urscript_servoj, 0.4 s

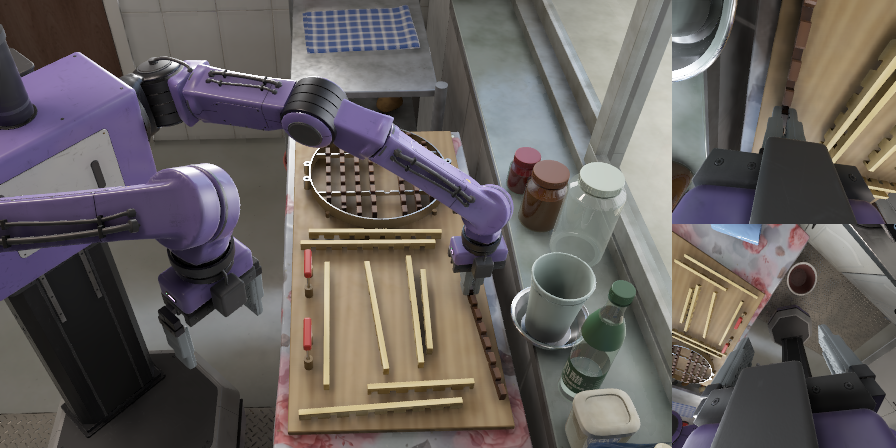R joints 132 5 62 60 98 116 -172, 539 -18 391, 0 0 -100, 0 -100 0, 94. L joints 104 19 -19 48 36 -67 -54, 593 501 36, 0 0 -100, -64 -77 1, 9. Torso joints 767. Base. Camera 971 -264 1074, -48 50 -73, 73 68 -1
servoj([2.3063, 0.0830, 1.0824, 1.0437, 1.7161, 2.0226, -3.0073]) # right
rq_move(0) # right
servoj([1.8092, 0.3293, -0.3403, 0.8311, 0.6269, -1.1736, -0.9462]) # left
rq_move(231) # left
set_torso([0.767])
set_base([0.000, 0.000, 0.0000])

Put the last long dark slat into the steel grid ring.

servoj([2.3063, 0.0810, 1.0826, 1.0427, 1.7161, 2.0230, -3.0066]) # right
servoj([2.0243, 0.3443, -0.4181, 1.1113, 0.5877, -1.0797, -1.0859]) # left
rq_move(255) # left
set_base([0.000, 0.000, 0.0001])
